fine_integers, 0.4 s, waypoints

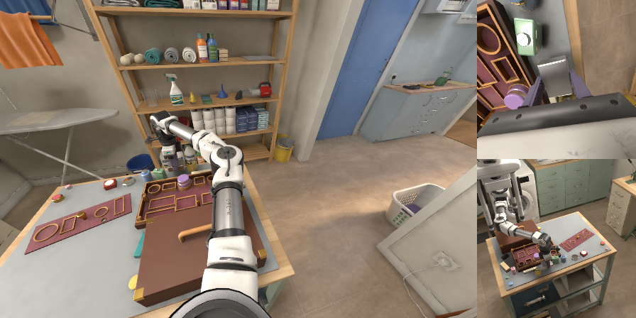R 892 119 74, -1 1 -100, 100 -4 -1, 49. Base. Camera 253 -22 568, 75 -20 -62, -26 -97 0
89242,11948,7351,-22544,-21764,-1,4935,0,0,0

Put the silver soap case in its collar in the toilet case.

84495,11101,13607,-22414,-21915,-33,3793,-1,14,0
